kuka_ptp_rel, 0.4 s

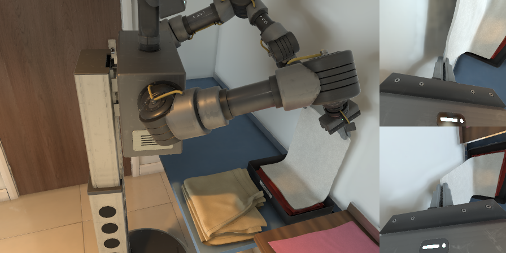R joints 118 22 -122 96 -52 -8 66, 676 -168 347, 56 8 -82, -81 -12 -57, 4. L joints 121 -3 -126 90 -59 -3 101, 646 48 339, 56 8 -82, -82 -12 -57, 3. Torso joints 796. Base. Camera -6 -912 924, 17 81 -56, 98 -17 5

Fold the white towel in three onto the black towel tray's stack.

R: PTP_REL {A1 -0.32, A2 0.70, A3 0.25, A4 2.38, A5 -1.05, A6 0.54, A7 1.34}
R: GRIP(6.3)
L: PTP_REL {A1 -0.44, A2 0.59, A3 1.04, A4 2.84, A5 -0.34, A6 -0.13, A7 1.44}
L: GRIP(0.0)
